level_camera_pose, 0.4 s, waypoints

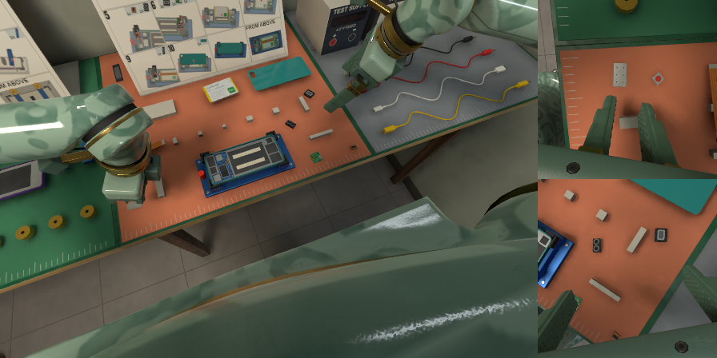R 147 362 374, -38 91 18, 41 -1 91, 110. L -251 427 172, -30 95 -2, -8 0 100, 24. Base. Camera 480, 0 91 41, 100 0 0
R537591344462591518541499591110 L437607293470595498492500600024 B500500500

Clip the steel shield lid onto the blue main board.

L429611289472596492473500596024
